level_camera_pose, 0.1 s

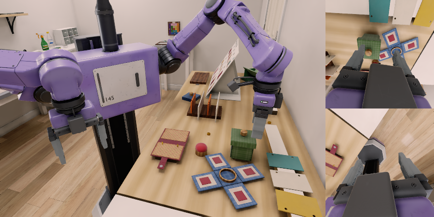R -222 325 407, 0 100 0, -85 0 -52, 94. L 273 352 515, -1 100 0, -40 0 -92, 74. Base. Camera 1303, -2 47 88, 100 5 0
R444581352500600500415500448094 L568588379499600500460500408074 B500500500

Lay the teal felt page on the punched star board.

L584589375500600500465500406074
